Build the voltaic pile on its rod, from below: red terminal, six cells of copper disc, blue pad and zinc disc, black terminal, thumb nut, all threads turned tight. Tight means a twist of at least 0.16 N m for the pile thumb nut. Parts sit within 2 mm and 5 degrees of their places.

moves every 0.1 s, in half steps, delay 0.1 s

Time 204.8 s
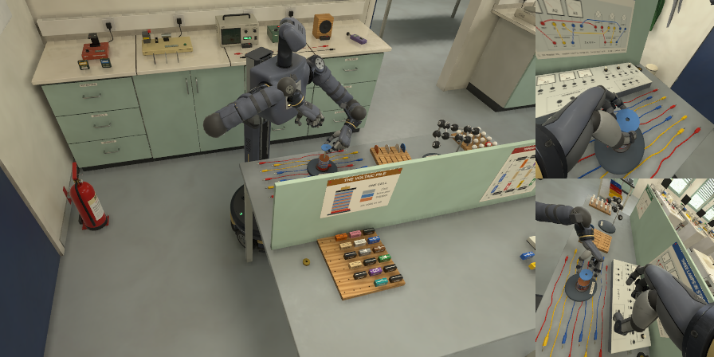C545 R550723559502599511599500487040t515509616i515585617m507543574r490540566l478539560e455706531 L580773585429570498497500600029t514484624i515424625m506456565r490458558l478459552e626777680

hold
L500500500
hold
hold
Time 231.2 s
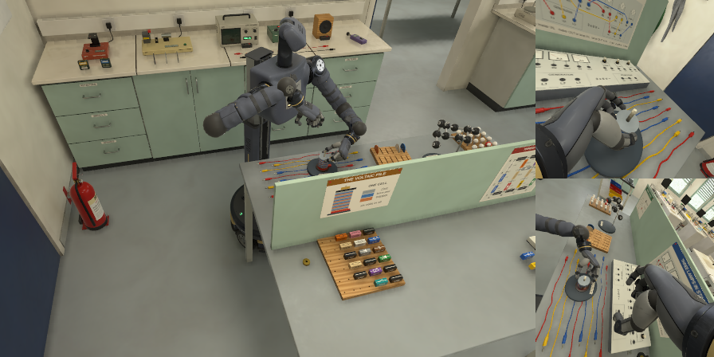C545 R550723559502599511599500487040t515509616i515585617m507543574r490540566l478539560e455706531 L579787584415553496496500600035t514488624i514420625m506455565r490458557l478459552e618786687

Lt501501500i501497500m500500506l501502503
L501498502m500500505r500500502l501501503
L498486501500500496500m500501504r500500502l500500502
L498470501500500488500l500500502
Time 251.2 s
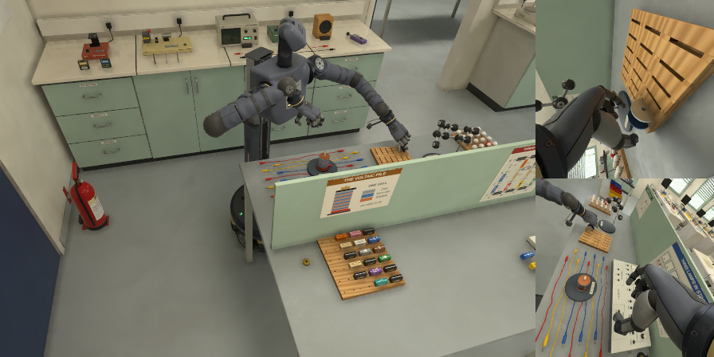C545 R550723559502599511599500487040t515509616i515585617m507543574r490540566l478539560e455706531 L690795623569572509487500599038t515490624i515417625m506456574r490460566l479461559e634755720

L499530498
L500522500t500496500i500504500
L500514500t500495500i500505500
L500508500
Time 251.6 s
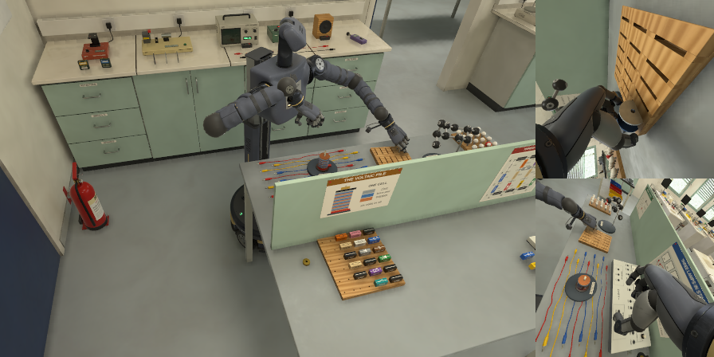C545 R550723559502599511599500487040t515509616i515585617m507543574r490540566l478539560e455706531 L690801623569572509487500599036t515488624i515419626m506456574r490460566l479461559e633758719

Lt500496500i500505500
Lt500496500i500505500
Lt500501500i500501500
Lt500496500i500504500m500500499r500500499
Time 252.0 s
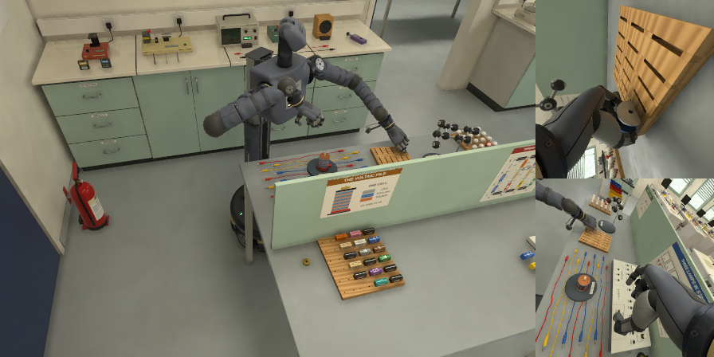C545 R550723559502599511599500487040t515509616i515585617m507543574r490540566l478539560e455706531 L690801623569572509487500599030t515485624i515423626m506456574r490460566l479461559e633758719

Lt500493499i500507499m500500497r500500497l500500497
Li501507499l501500497
Lt500492499i501509499m500500497r500500497
L500492500t500492499m500500497r500500497l501499498
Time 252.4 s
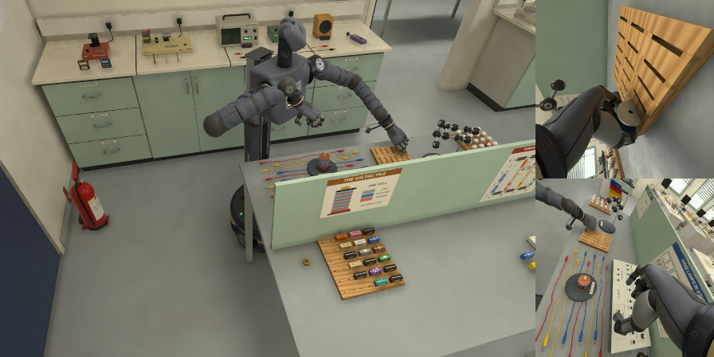C545 R550723559502599511599500487040t515509616i515585617m507543574r490540566l478539560e455706531 L690801623569572509487500599029t515484624i515424625m506456571r490460563l479461557e633758719

L500482500m500500497l500500498
L500472500m500500497r500500497l500500498
L500464500m500500497l500500498
L498438501
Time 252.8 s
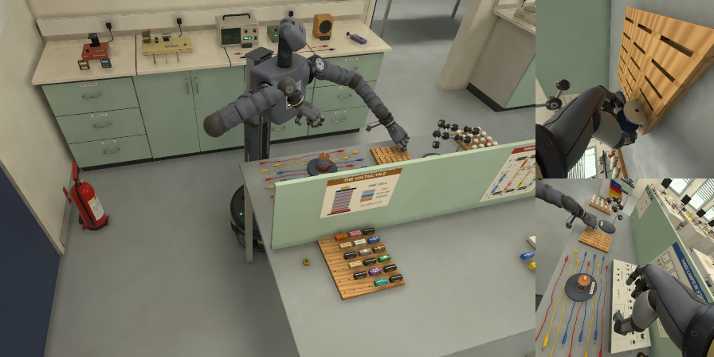C545 R550723559502599511599500487040t515509616i515585617m507543574r490540566l478539560e455706531 L690797623569572509487500599029t515484624i515424626m506456568r490460560l479460555e633757719

L494416497498498505500m500500497r500499498l500499498
L477406492499494519500
L456410483499490531500
L435424475498492538500m500499500r499498499
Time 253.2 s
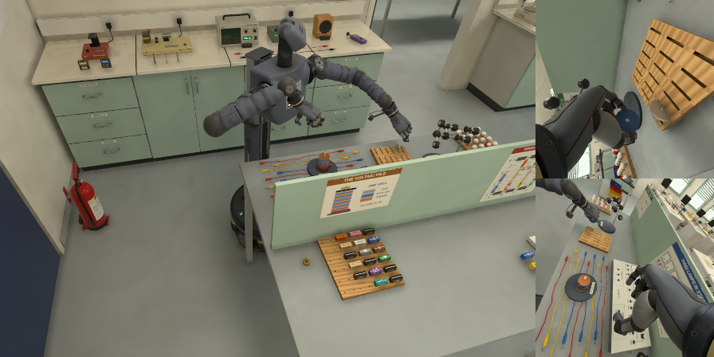C545 R550723560502599511599500487040t515509616i515585617m507543574r490540566l478539560e455706531 L687780622562578510484499599029t515484624i515424626m506456565r490459558l478459553e636751719

L422440471497494539500
L412452469497498539500
L406462468496500541500e515490462
L402470465496504541500
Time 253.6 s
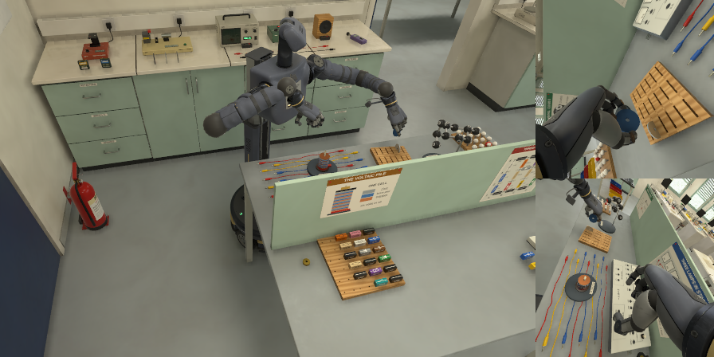C545 R550723559502599511599500487040t515509616i515585617m507543574r490540566l478539560e455706531 L669768616538592510482497598030t515484624i515424626m506455565r490458557l478459552e640748711

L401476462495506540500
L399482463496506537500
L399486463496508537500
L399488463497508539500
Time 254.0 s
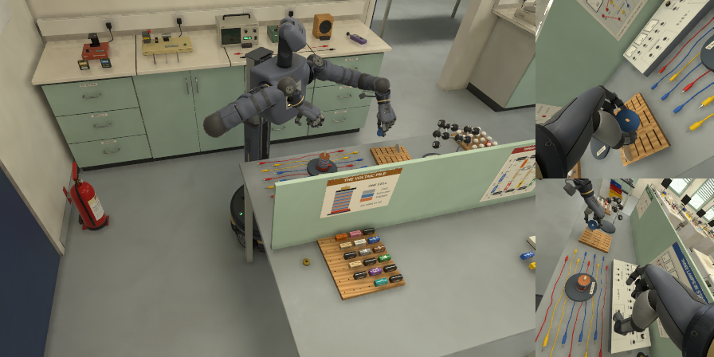C545 R550723559502599511599500487040t515509616i515585617m507543574r490540566l478539560e455706531 L646764608511599505487496599030t515484624i515424626m506455565r490458557l478459552e642749703

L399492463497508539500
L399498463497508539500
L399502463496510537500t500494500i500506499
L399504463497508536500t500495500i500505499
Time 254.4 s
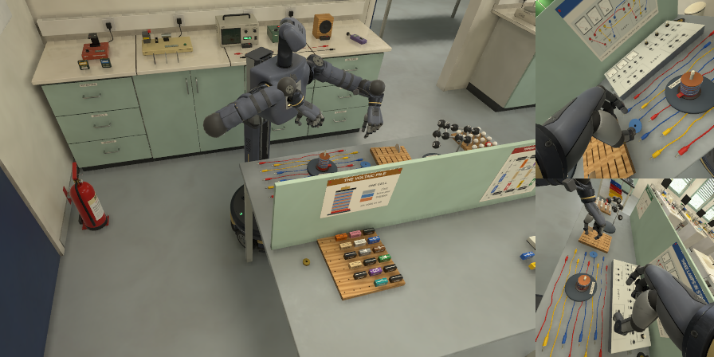C545 R550723559502599511599500487040t515509616i515585617m507543574r490540566l478539560e455706531 L623762600483599503494496600019t515477623i516432625m506455565r490458557l478459552e642753693

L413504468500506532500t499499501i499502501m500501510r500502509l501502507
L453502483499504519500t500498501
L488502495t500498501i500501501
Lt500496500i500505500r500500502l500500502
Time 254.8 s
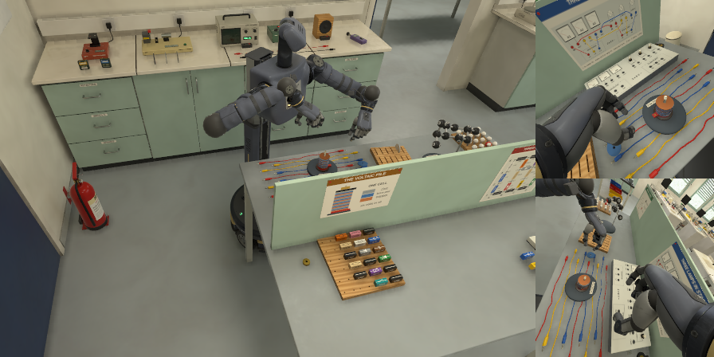C545 R549723559502599511599500487040t515509616i515585617m507543574r490540566l478539560e455706531 L608763595466594503499496600014t515474624i515434626m507457573r490460565l479461559e639758685

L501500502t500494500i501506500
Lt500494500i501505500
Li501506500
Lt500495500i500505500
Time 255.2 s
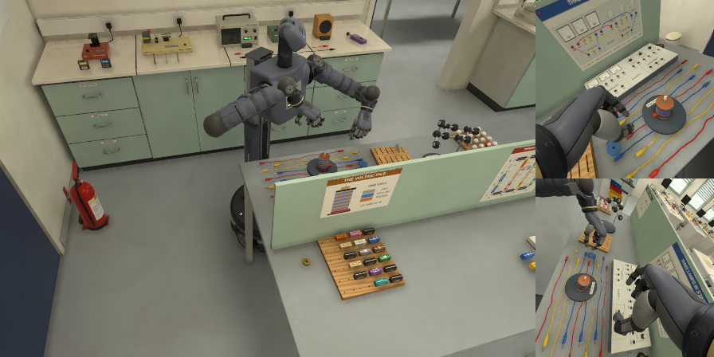C545 R550723559502599511599500487040t515509616i515585617m507543574r490540566l478539560e455706531 L608763595466594503499497600005t515468625i516440626m506456575r490460566l479461560e639758685

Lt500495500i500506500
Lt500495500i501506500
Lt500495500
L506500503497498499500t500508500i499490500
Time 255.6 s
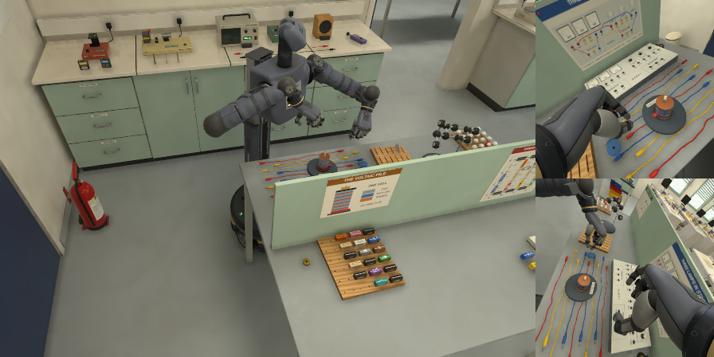C545 R550723560502599511599500487040t515509616i515585617m507543574r490540566l478539560e455706531 L608763595466594503499497600000t515462625i517447626m506456575r490460566l479461560e639758685

L521498509495494498500t500517500i498480500
L544498521488488500500t500525499i498472499
L566498532481482499500t500522499i499477499
L576502537477478499500
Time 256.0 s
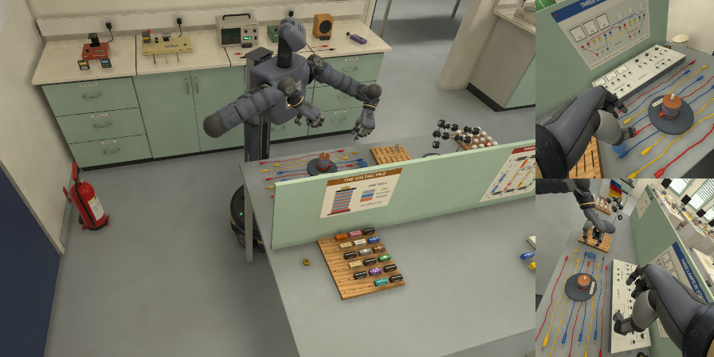C545 R549723559502599511599500487040t515509616i515585617m507543574r490540566l478539560e455706531 L615763597467594495493503600025t515480625i515425626m506456575r490460566l479461560e639759690

L573504537474474499500t500506500
L566506532473474501500
L559508527474474503500
L549512523474472503500
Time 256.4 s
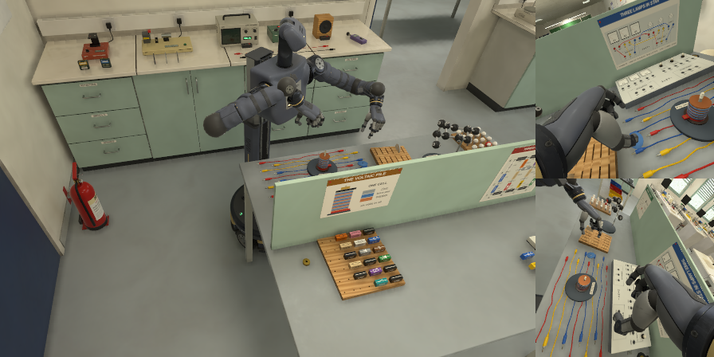C545 R550723560502599511599500487040t515509616i515585617m507543574r490540566l478539560e455706531 L630763604470591471475521594039t515490624i515417625m506456575r490460566l479461560e635761710

L540516519475472505500
L533518514476472507500
L524520510477472508500
L515524506478472510500
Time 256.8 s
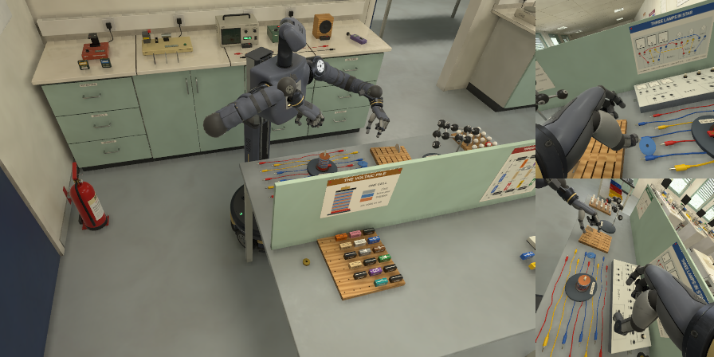C545 R550723560502599511599500487040t515509616i515585617m507543574r490540566l478539560e455706531 L639766607474582449455536582039t515490624i515416625m506456575r490460566l479461560e628764723

L507526501480472514500
L498530497482472517500
L493532495485470518500
L486534492490470519500
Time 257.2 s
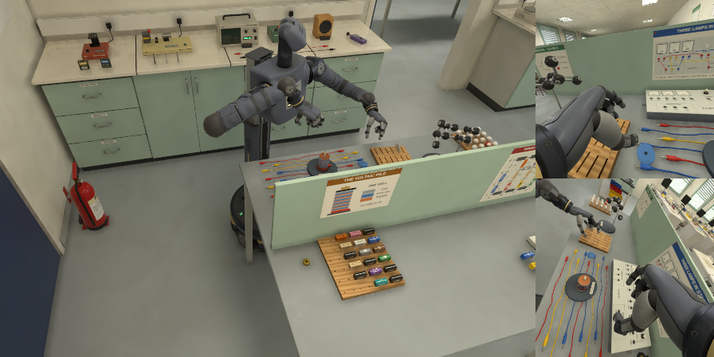C545 R550723559502599511599500487040t515509616i515585617m507543574r490540566l478539560e455706531 L640772606478571434435541565039t515490624i515416625m506456575r490460566l479461560e619772728

L480534488493470520500
L477536488497470523500
L476536486501470522500
L476534486504472523500
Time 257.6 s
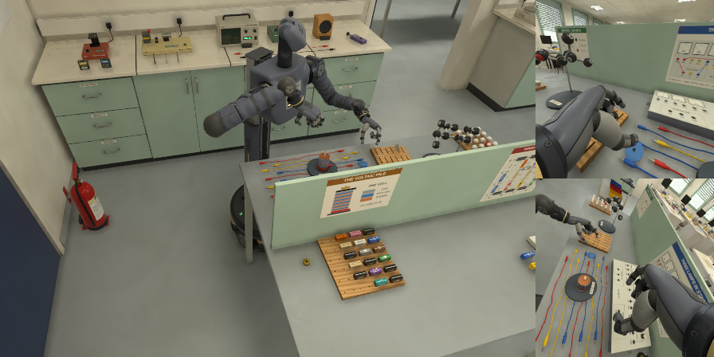C545 R550723559502599511599500487040t515509616i515585617m507543574r490540566l478539560e455706531 L636779604483565426417531546039t515490624i515416625m506456575r490460566l479461560e604788722

L477534488507472524500
L481532490510472522500
L483530491512472521500
L487530493512472521500
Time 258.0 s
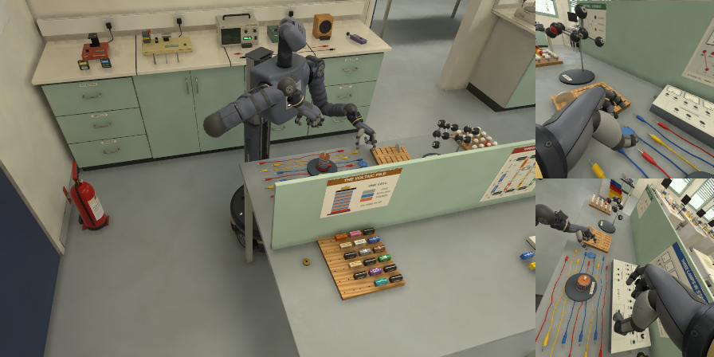C545 R550723559502599511599500487040t515509616i515585617m507543574r490540566l478539560e455706531 L632786601488567426405514529039t515490624i515416625m506456575r490460566l479461560e590798710

L491532496513474518500
L496534500511482512500
L498534501506492506500
L500528500
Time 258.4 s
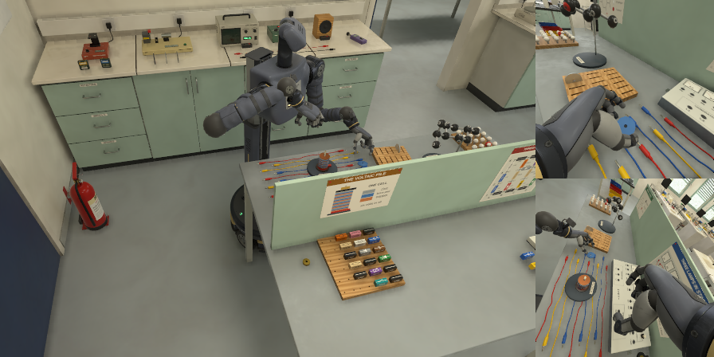C545 R549723559502599511599500487040t515509616i515585617m507543574r490540566l478539560e455706531 L630793601491571430401502514039t515490624i515416625m506456575r490460566l479461560e582803701

L500514500
hold
hold
hold
hold
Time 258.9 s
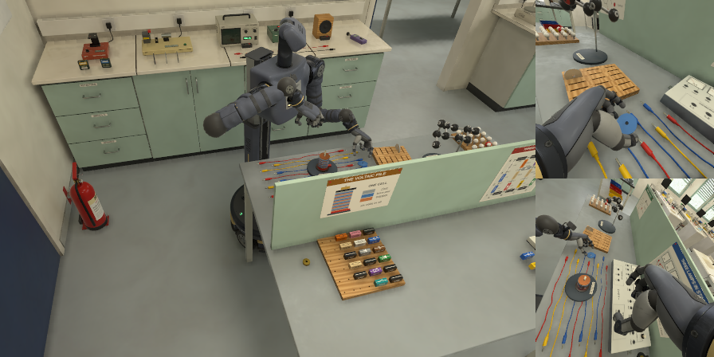C545 R550723559502599511599500487040t515509616i515585617m507543574r490540566l478539560e455706531 L630796601491571430401501514039t515490624i515416625m506456575r490460566l479461560e580803702

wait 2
L504510495
L508522491
L512536489501500497500
L512546489
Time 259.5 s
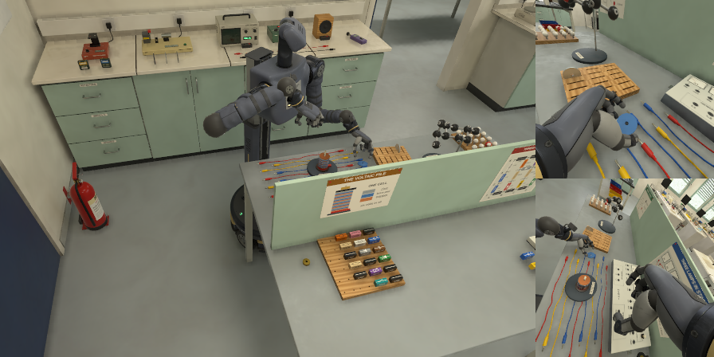C545 R550723559502599511599500487040t515509616i515585617m507543574r490540566l478539560e455706531 L631798600491571430401501514039t515490624i515416625m506456575r490460566l479461560e580803702

L508542493
L501530497
L500514500
L500506500
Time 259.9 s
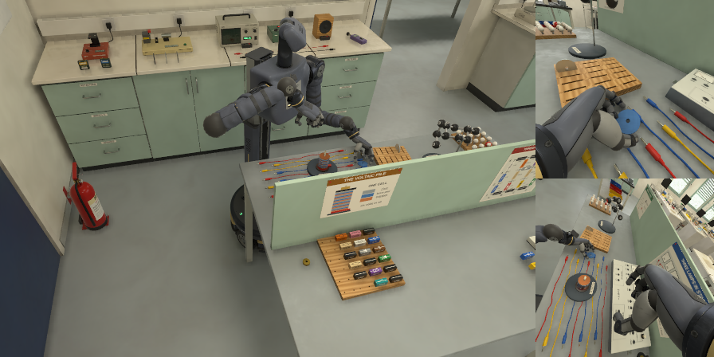C545 R550723559502599511599500487040t515509616i515585617m507543574r490540566l478539560e455706531 L633806598492571430401502514039t515490624i515416625m506456575r490460566l479461560e578803702

Lt499500500
hold
Lt498500500
hold
Lt497500500
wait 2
Lt497500500
Lt498496500i500505500
hold
